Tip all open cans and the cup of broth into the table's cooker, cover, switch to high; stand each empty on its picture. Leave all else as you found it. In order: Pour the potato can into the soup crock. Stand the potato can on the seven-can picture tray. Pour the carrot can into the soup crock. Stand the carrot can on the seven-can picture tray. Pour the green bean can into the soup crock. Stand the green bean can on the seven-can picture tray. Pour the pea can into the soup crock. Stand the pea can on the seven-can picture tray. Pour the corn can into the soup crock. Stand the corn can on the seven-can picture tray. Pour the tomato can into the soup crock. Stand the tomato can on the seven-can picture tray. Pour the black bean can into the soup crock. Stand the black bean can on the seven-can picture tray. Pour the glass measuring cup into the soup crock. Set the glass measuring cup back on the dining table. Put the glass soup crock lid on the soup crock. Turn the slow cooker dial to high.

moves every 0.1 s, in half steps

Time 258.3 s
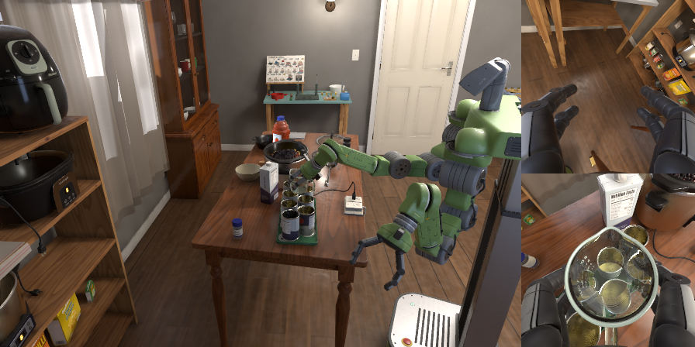C525 R536674603457576548575500566070t518460646i518545647m482546647r482460647e634649589 L568663440439570463425465557090t518554646i518447647m482446647r482554646e639682494

Ri502475497m502474497r502524496 B472563458
Ri502475497m502474497r502524496 B472562459
Ri502475497m502474497r502524496 B473558462
Ri502475497m502474497r502524496 B475554465
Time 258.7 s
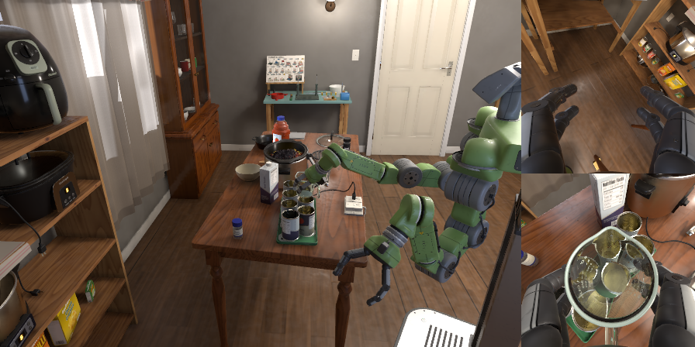C525 R541674596463576552582500558070t518460646i518545647m482546647r482460647e638649569 L556663429436570470432465564090t518554646i518447647m482446647r482554646e632682474

Ri502475497m502474497r502524496 B477550467
Ri502475497m502474497r502524496 B479545470
Ri502475497m502474497r502524496 B482539474
Ri502475497m502474497r502524496 B485532479
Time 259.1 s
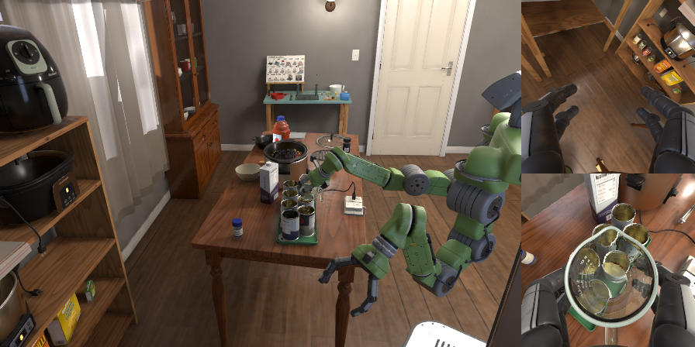C525 R545674588468576556587500550070t518460646i518545647m482546647r482460647e639649554 L544663421433570476438465570090t518554646i518447647m482446647r482554646e624682460

Ri502475497m502474497r502524496 B488524484
Ri502475497m502474497r502524496 B491517489
Ri502475497m502474497r502524496 B495509494
Ri502475497m502474497r502524496 B499504498
